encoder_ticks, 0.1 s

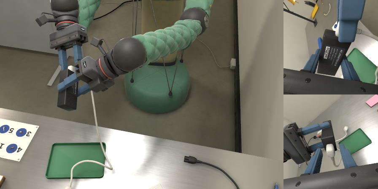R joints 50 20 -13 99 -150 82 39, 986 -261 298, 83 21 -52, -6 -88 -46, 42. L joints 73 -10 -26 45 65 -74 57, 1056 -252 282, 18 -82 -54, -33 47 -82, 48. Torso joints 662. Camera 1550 -10 855, -65 -5 -76, -8 100 1
2614,2281,1896,3172,336,2983,2495,42,2878,1931,1753,2562,2792,1204,2693,48,662

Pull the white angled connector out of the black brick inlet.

2614,2282,1897,3171,343,2982,2491,2,2878,1931,1754,2561,2793,1204,2693,38,662
